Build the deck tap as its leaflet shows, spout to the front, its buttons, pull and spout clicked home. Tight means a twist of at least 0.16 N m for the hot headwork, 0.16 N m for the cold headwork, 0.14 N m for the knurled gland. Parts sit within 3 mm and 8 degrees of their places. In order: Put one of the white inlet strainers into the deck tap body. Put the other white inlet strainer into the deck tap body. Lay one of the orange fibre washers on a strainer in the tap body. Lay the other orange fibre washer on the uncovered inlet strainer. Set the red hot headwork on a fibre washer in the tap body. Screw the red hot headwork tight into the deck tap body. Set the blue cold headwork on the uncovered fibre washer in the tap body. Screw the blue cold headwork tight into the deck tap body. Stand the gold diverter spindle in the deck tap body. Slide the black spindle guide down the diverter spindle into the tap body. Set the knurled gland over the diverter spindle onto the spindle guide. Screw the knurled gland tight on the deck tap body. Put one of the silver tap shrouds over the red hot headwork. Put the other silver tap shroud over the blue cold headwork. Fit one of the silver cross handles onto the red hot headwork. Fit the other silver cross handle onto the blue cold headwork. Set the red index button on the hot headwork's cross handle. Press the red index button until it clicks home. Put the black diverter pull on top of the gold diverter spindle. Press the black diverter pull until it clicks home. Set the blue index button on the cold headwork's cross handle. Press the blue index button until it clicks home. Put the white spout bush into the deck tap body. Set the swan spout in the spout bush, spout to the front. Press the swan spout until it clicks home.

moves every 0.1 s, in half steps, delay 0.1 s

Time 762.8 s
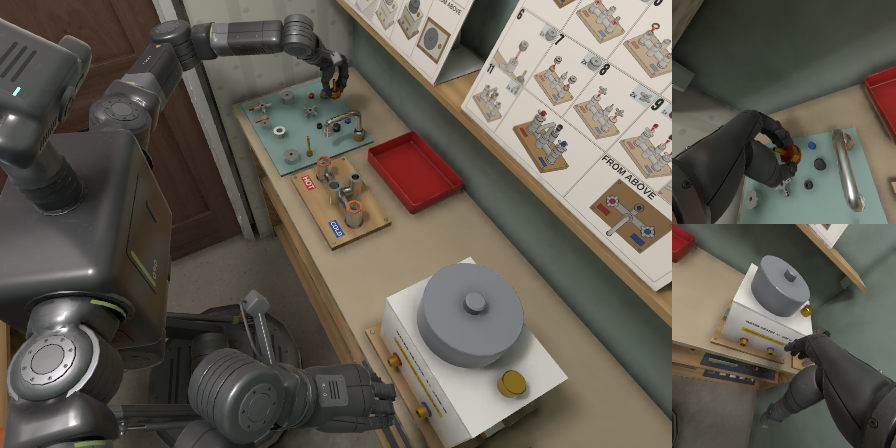C555 R500652280500600500599500517096t515488623i521606624m504606625r487607622l472604602e444627207 L497674483501600500440500420022t515476624i525439625m507438625r490457556l478458551e404636475

L493484448499462502500
L492486446498462501500t503476493m498513494e544504493
L492488446500464500500
L492490446501464502500
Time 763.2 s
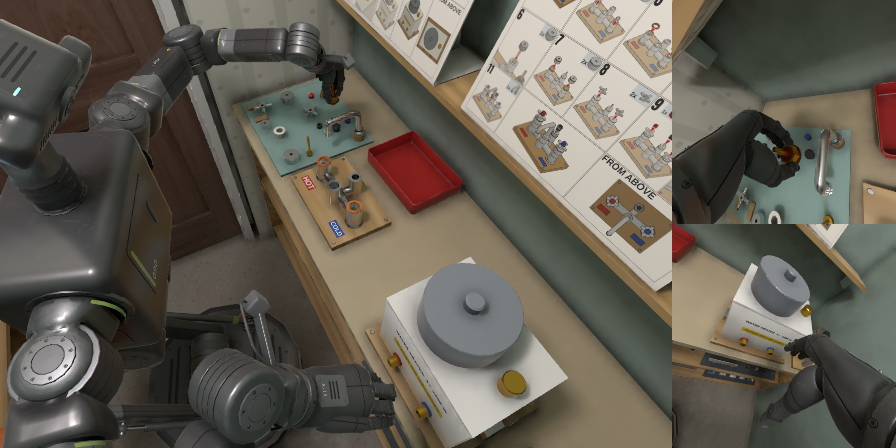C555 R500653280499600500599500517096t515488623i521606624m504606625r487607622l472604602e445628207 L495671473501600500463500407022t515476624i525439625m506439625r490457556l478458551e412638474

L492494446499464502500
L495496449499468502500e550502485
L496496451498470501500e541468490
L493498450500470500500e536430493
